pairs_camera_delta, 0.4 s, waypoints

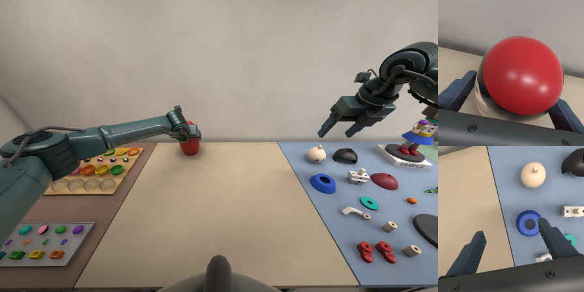R 362 -41 452, 1 56 83, 100 0 -1, 75. L -144 -42 694, 0 19 98, 100 0 0, 95. Base. Head 0 36. Camera 1257, 0 -81 -59

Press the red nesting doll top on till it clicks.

R: position x=+0 y=+0 z=+1 rotation rx=+0.4 ry=-0.4 rz=+0.1 | L: position x=+0 y=+1 z=+1 rotation rx=-0.4 ry=+0.1 rz=+0.2 grip=+15 | base forward=+0 left=+0 turn_left=+0.0
